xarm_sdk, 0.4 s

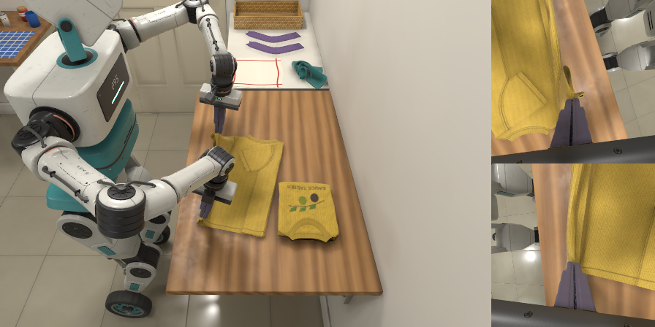R 390 -171 51, -24 4 -97, 96 -15 -24, 1. L 401 134 125, -10 1 -99, -98 15 10, 1. Base. Camera 563 -787 956, -5 68 -74, 100 7 0
right.set_servo_cartesian([389.6, -171.0, 50.5, -165.9, -0.2, 81.1])
right.set_gripper_position(6)
left.set_servo_cartesian([401.3, 133.7, 124.5, 174.2, -0.1, -98.5])
left.set_gripper_position(8)
base.move(0.0, 0.0, 0.0)

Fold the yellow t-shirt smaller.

right.set_servo_cartesian([400.7, -173.2, 54.6, -161.6, 0.0, 81.2])
right.set_gripper_position(0)
left.set_servo_cartesian([436.1, 127.7, 133.6, 172.6, 0.0, -98.6])
left.set_gripper_position(0)
